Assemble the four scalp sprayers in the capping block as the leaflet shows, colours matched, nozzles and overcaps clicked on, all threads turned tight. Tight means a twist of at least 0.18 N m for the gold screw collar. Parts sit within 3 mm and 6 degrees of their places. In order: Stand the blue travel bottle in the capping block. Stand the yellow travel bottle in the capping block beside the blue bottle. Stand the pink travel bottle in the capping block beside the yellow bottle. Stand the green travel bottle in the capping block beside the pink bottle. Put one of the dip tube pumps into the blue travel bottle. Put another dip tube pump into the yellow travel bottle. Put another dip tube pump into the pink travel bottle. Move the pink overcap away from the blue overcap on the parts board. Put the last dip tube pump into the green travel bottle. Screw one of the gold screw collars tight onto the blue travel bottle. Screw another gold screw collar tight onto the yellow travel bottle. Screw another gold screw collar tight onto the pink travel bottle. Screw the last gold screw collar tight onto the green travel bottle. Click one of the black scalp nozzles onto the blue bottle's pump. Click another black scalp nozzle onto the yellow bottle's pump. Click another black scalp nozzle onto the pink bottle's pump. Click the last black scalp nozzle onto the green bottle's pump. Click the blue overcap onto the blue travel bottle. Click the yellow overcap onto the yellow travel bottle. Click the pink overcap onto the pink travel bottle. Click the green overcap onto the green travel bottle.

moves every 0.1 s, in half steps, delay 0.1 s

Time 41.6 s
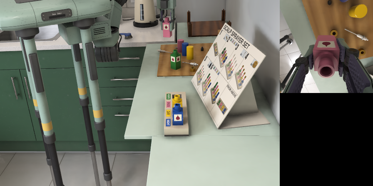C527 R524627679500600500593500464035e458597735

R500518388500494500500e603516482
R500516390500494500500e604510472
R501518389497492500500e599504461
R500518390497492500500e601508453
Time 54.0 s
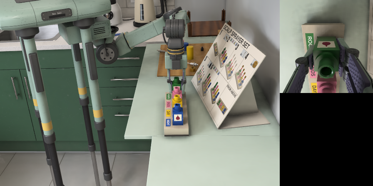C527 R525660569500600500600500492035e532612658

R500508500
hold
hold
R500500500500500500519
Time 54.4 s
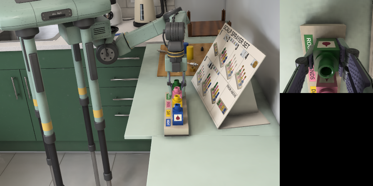C527 R525661569500600500600500492035e532612658

hold
hold
hold
hold
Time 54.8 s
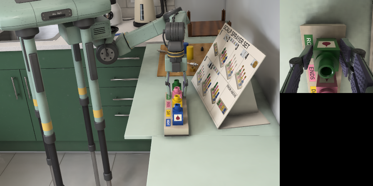C527 R525661569500600500600500492054e532612658

hold
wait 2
R500472500
R500444503
R501422511500506500500
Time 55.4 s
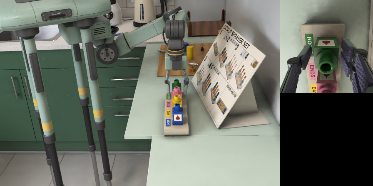C527 R525657569500600500600500492054e532611658

R501416524500514500500e484468513
R506424548500528500500e487476536
R507440575500542500500e494492559
R510472594502554501500e503518577
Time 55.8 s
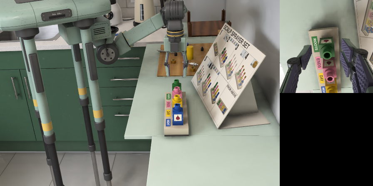C527 R526640579500600499596499474054e529606665

R511494606502562501476e504536588
R514510611503564500500e494534597
R517516610503564500500e481522605
R520518607502564501500e469512603
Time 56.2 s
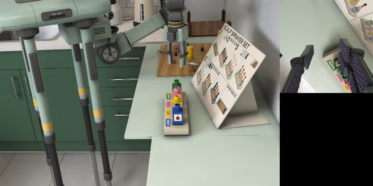C527 R528640601501600500576499435039e527612685

R527518608502566501500e460510606
R534518606502566501500e450502598
R539516602502564501500e450508588
R545516602502564501500e447504580
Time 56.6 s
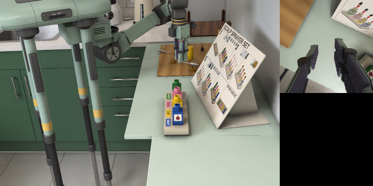C527 R534644621500600500542500409030e521613702

R549516595501564498500e448502569
R556516593501566498500e450502560
R560516591500564500500e457506548
R562516590502562501500e461502540
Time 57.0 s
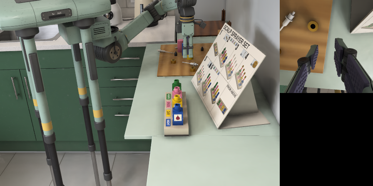C527 R545647640500600499497499400030e510614717

R560516588501562498500e471514533
R551512574501554498500e481516524
R541510558501542498500e483502515
R522506530501524498500e484486508
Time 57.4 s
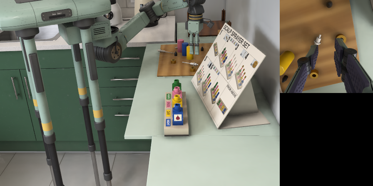C527 R557650658499600499458499409030e504617724

R507502511e493490502
hold
hold
R501520498
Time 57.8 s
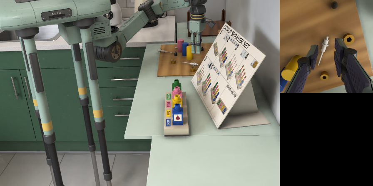C527 R558651660500600500452500412030e502616726

R500540500
R500556500500498500500e500526510
R500560500e500528510
R500554500e498522509
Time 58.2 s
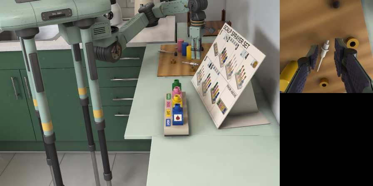C527 R558661660500600500452500412030e502621727

R500546500
R500534500
R500524500
R500514500
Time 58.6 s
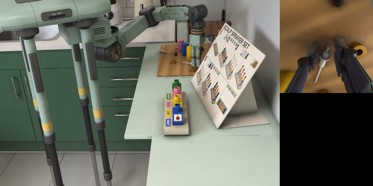C527 R558669660500600500453500412030e502625729

hold
hold
R500498500500500500470
hold
hold
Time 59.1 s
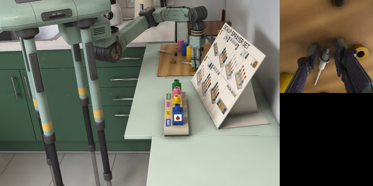C527 R558669660500600500453500412028e502625729

hold
hold
hold
hold
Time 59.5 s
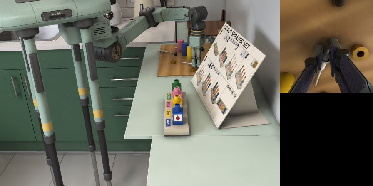C527 R558669660500600500452500412012e502625729

hold
hold
hold
R500474500
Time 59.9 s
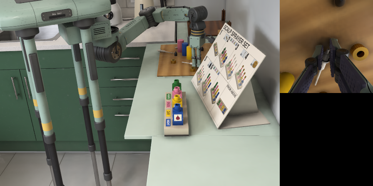C527 R558669660500600500452500412011e502625729

R500446500e498472493
R498424496e499462489
R496414489498500499500e500458484
R493412477497500495500e499456482
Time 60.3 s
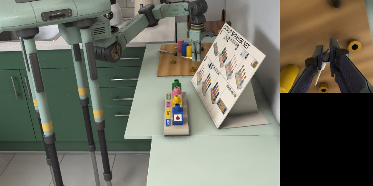C527 R558657660500600500453500412011e502618726

R491414463495498491500e499458482
R487422446490498487500e499462482
R482430432488498483500
R478448419485496480500
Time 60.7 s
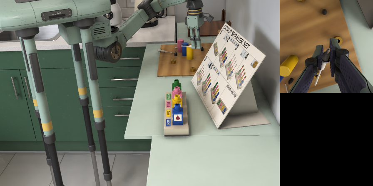C527 R556640651508600494453499412011e502610722

R473460405482496478500e505480484
R473472399480496477500e509484482
R472478396481498475500e529506477
R472482396480498474500e539514470
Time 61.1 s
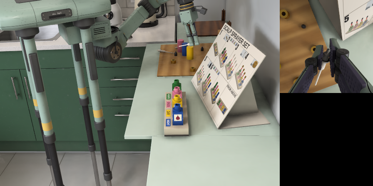C527 R550632631525596484456496410011e505607718

R472482394479496475500e548520462
R472480394479496475500e546510455
R470480392479498475500e552512444
R472480394480498474500e547502438
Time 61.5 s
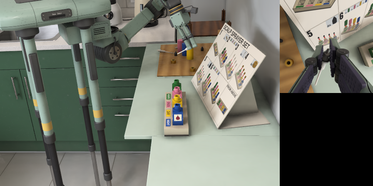C527 R545628609542586471457491410011e514609708

R471480395479498475500e549506429
R471480395477496474500e544498422
R471480395479496475500e544502415
R471480395479498475500e544508400
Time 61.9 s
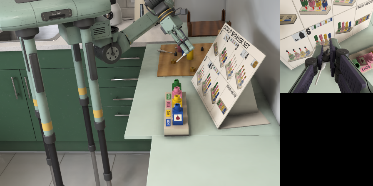C527 R539624590555574462457486411011e522609696

R471482395479498475500e536506396
R472480394478498473500e522490398
R471480395478498473500e518496394
R470478397479498475500e510494393
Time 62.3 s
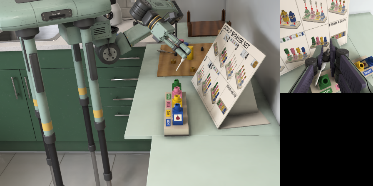C527 R532619565569554452455480413011e530608669

R471480398477500477500e505502394
R471480398479500475500e499506392
R470482397479500475500e489500394
R472480394479498475500e484506391
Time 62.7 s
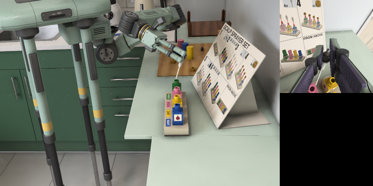C527 R526615543577534446452475416011e529608646

R473484399479500475500e484518398
R476512415482500478500e484526414
R481538431484500482500
R489552459
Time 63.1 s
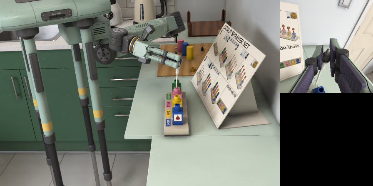C527 R520615523582513444449471419011e526613627

R497550485498500496500
R503534500
hold
hold
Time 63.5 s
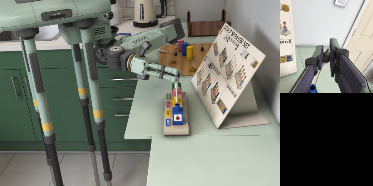C527 R519623520582509443448471420011e526616625

R500500500
R500502500
R502516501501500498500
R502532504
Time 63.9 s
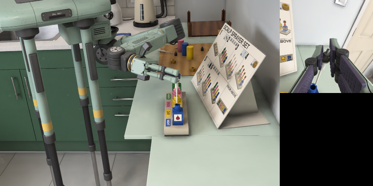C527 R519623520582509444448471420011e526616625

R502544504501500498500
R502550501
R500556500
R500556500
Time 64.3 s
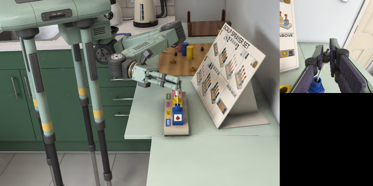C527 R520633520582509444448472420011e527621624

R500552500
R500544500e501514493
R500532500
R500520500
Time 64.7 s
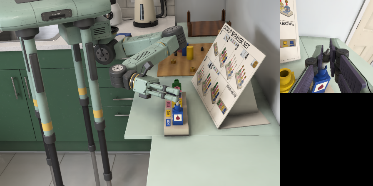C527 R520643520582509444448472419011e528624623

R498510499
hold
R500500500
hold
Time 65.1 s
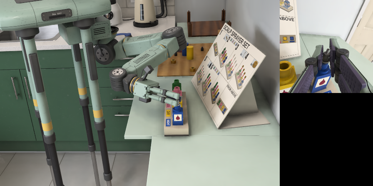C527 R520645520582509444448472419011e528625622

hold
hold
R500500500500500500519
hold
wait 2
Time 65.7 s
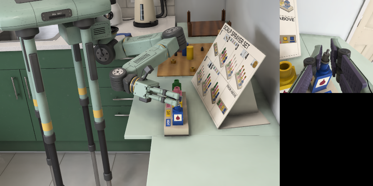C527 R520645520582509444448472419023e528625622

hold
hold
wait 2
R500472503
R503446510500500503500
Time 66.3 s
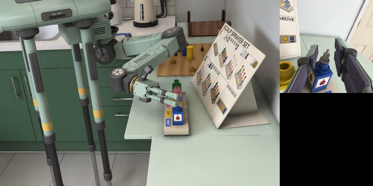C527 R520645520582509444448472419030e528625622

R509436537497500513500
R515446568497498523500
R522464594497496533500
R524484605496494538500
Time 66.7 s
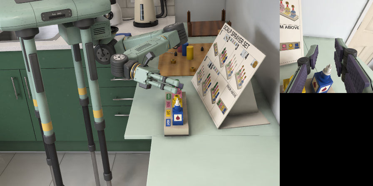C527 R521634528581516444451467420030e530621631

R526496610496492540500e527526598
R527498614496490540500e516502609
R526498612497488539500e504482618
R525496614499488540500e496486622
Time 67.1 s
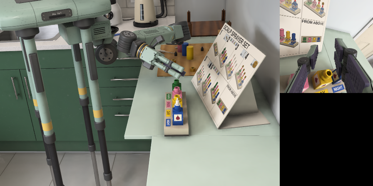C527 R527631553576539447468451419030e536623659

R524498611499486540500e489494617
R526498612499484540500e483500614
R526498615500484538500e472496619
R526498612500484538500e466500611
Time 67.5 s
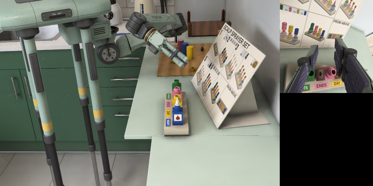C527 R531631573568556452487445418030e534623677

R526498612500480538500e466510601
R530498613500478538500e456506600
R534500609499476537500e455508589
R538500609497472536500e447502586
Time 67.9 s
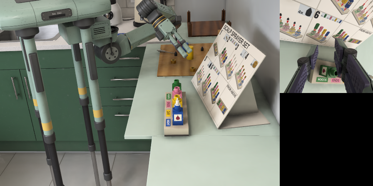C527 R536630597557572460513444418030e526624699

R542502608495468535500e444498581
R546502606495464535500e446498572
R549504603494462533500e442490564
R553506601492458532500e445488553
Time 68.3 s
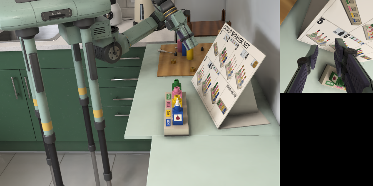C527 R545630619545584468543449426031e515625716

R559506600492454529500e458496540
R561508594490452528500e470502528
R566512591490450525500e462480526
R572512590491448524500e464472520
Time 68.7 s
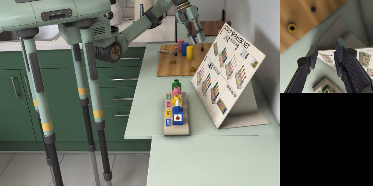C527 R558632642533591475578459452030e504623727

R570510589490446523500e480480509
R573510588491444521500e494490501
R573512588494442521500e502490494
R571512584494444521500e510488487
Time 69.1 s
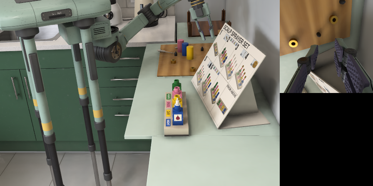C527 R573634661526595480595472489030e501620727

R573510586495442519500e516488482
R574512587496442518500e520486478
R573512586496442518500e526486470
R574512587499440517500e534484460
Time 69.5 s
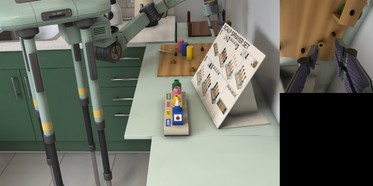C527 R588637679518597485595487530030e506617723

R574512587500440516500e541482451
R572512583502444514500
R568518575501452511500
R566528562503462510500
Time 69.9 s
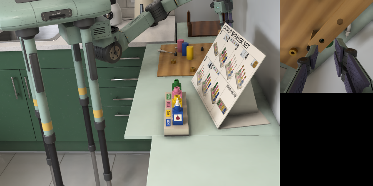C527 R603639697511599490575499566030e516615710

R552534544503478505500
R540534527
R523522513
R510508503502500497500
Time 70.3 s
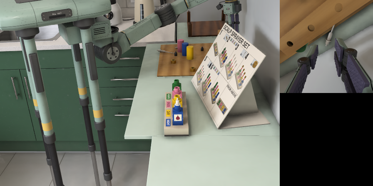C527 R612645705508599491565502576030e523616699

hold
hold
hold
hold
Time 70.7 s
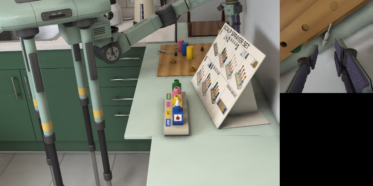C527 R613646706509599492565500576030e524617699

R502516497498500499500
R504532495497498498500
R504544495
R505546497
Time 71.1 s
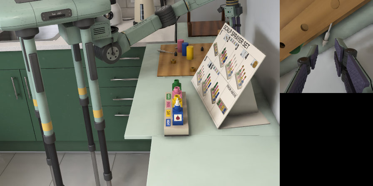C527 R614650705510599491564500576030e522620704

R507548495e492524519
R507548495e495520516
R504550495
R504546495
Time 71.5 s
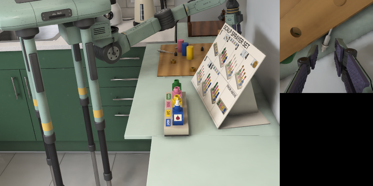C527 R615659704510599491564500577030e522624707

R505540497
R504530498
R501522498
R501518498
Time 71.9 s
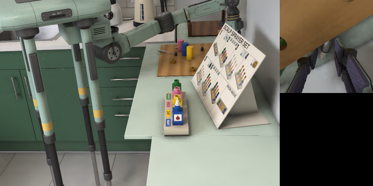C527 R616667704510599491564500577030e522629709

hold
R500504500
R500502500500500500470
hold
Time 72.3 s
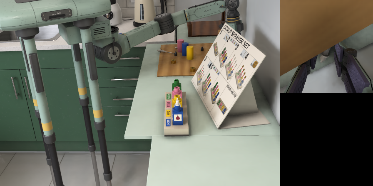C527 R616669703510599491564500577030e521630709

hold
hold
hold
R500500500
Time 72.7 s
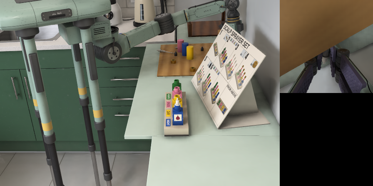C527 R616669703511599491564500576012e521630709

hold
hold
hold
hold
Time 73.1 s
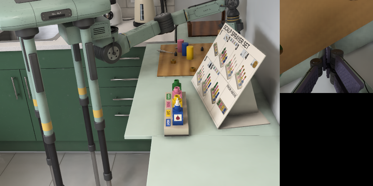C527 R616668704511599491564500577000e521630709

hold
hold
R499492502
R498476503
R496462505
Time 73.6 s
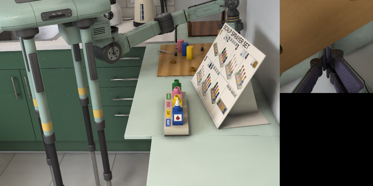C527 R616668704510599491564500577000e522629709

R495458503
R496460502
R499474502
hold
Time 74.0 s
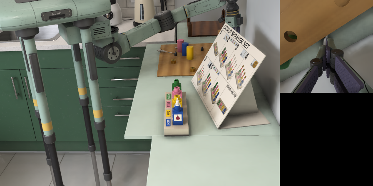C527 R615659705511599491564500577000e522625707

hold
R498484503
R492468504
R479470504
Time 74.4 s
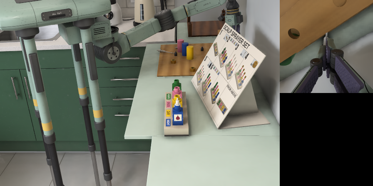C527 R615658705510599491564501577000e522624706

R471486505
R472496506
R478498503
R482500501
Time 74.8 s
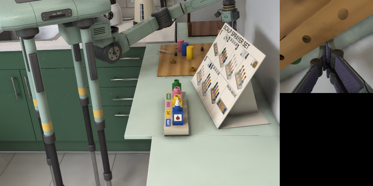C527 R609654706511599491564500577000e517623713

R482500501
R483500502
R483500502
R482500501
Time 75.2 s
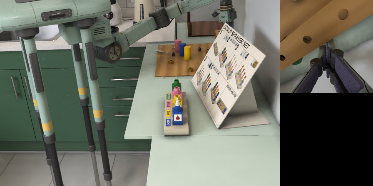C527 R606654706511599491564500576000e514624717

R482500501
R483500502
R487500500
R506500499
